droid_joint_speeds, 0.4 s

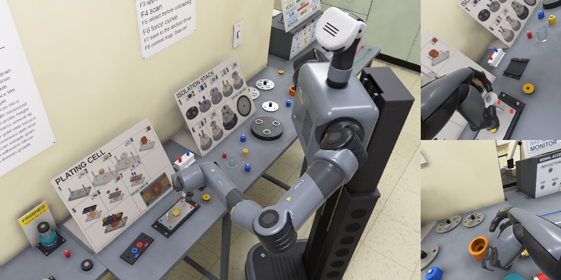R joints -46 33 79 42 112 -80 -34, -101 -707 53, 72 27 -64, 36 -93 0, 18, tips 17 23 108, 26 71 109, 6 44 75, -13 40 67. L joints 57 53 -76 109 72 -39 -5, 519 20 81, 1 -1 -100, -30 95 -1, 16, tips 16 -24 107, 26 -68 109, 6 -45 63, -14 -43 57. Torso joints 754. Base. Camera 505 948 1167, -6 -74 -67, -100 8 0

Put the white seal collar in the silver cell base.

[0.00, 0.01, 0.00, -0.02, 0.00, -0.01, -0.01, 0.81, 0.000, 0.000, 0.000, 0.000, 0.000, 0.000, 0.000, 0.000, 0.000, 0.000, 0.000, 0.000, -0.05, -0.14, 0.02, -0.51, 0.45, 0.06, -0.68, 0.99, 0.000, 0.000, 0.000, 0.000, 0.000, 0.000, 0.000, 0.000, 0.000, 0.000, 0.000, 0.000, 0.000, 0.000, 0.000, 0.000]
